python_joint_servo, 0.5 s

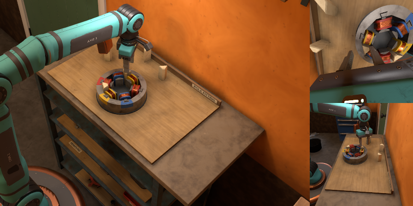R joints -17 -2 102 0 81 -119, 609 171 110, -1 0 -100, -69 -72 1, 49. Camera 119 -855 1197, 34 56 -76, 88 -47 5
arm.servo_j([-0.303, -0.030, 1.776, 0.001, 1.405, -2.079])
arm.gripper.move(0.049)

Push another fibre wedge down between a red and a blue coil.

arm.servo_j([-0.357, 0.180, 1.524, -0.004, 1.441, -1.927])
arm.gripper.move(0.050)
